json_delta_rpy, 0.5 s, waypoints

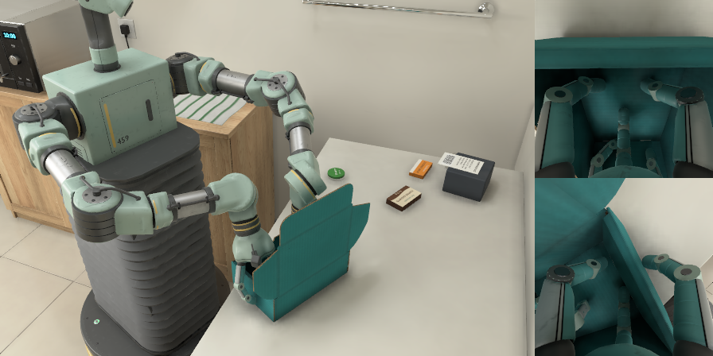R 614 -47 30, 37 -7 -93, -86 -40 -31, 53, tips 0 -33 147, 32 18 146, -29 17 146. L 614 87 16, 1 -2 -100, 93 37 0, 52, tips 0 34 146, 30 -18 145, -28 -16 146. Base. Camera 1146 -580 848, -57 60 -56, 73 68 -3

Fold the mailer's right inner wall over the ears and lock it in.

{"right": {"position": {"x": -0.3, "y": -7.5, "z": -4.8}, "rotation": {"roll": -0.6, "pitch": 0.2, "yaw": 0.0}, "grip": 0.22, "thumb": {"thumb_x": 0.0, "thumb_y": 17.9, "thumb_z": -0.5}, "index": {"index_x": -0.3, "index_y": 0.4, "index_z": 0.0}, "middle": {"middle_x": 13.9, "middle_y": -8.6, "middle_z": 0.2}}, "left": {"position": {"x": -2.0, "y": -0.2, "z": -14.7}, "rotation": {"roll": -0.8, "pitch": 0.6, "yaw": -0.2}, "grip": 0.38, "thumb": {"thumb_x": 0.0, "thumb_y": 0.9, "thumb_z": 0.8}, "index": {"index_x": 0.2, "index_y": 1.0, "index_z": 1.8}, "middle": {"middle_x": -1.6, "middle_y": -0.9, "middle_z": 0.6}}}
